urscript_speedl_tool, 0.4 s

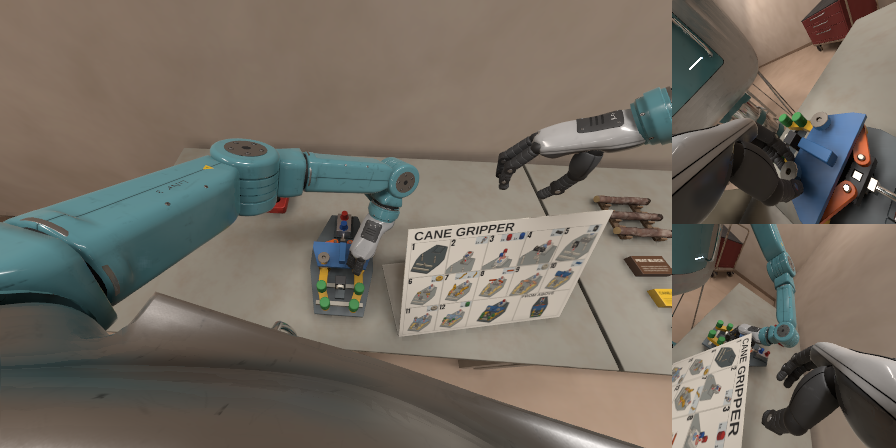R 317 312 276, 0 100 1, -89 0 45, 44, tips 15 17 124, 24 76 125, 7 76 125. L 59 554 253, 0 100 0, 44 0 90, 25, tips 15 -25 125, 24 -66 126, 6 -66 126. Base. Head 16 57. Camera 1424, 0 84 54, 100 0 0

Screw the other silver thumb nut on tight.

speedl(in_tool([0.000, 0.000, 0.000, 0.00, 0.00, 0.00]), a=5) # right
rq_move(139) # right
set_thumb([0.000, 0.000, 0.000]) # right
set_index([0.000, 0.000, 0.000]) # right
set_middle([0.000, 0.000, 0.000]) # right
speedl(in_tool([-0.001, -0.001, -0.015, -0.01, 0.00, -1.93]), a=5) # left
rq_move(157) # left
set_thumb([-0.002, 0.013, -0.002]) # left
set_index([0.000, -0.016, -0.002]) # left
set_middle([0.000, -0.019, -0.001]) # left
set_base([0.000, 0.000, 0.000])
set_head([0.00, 0.00])
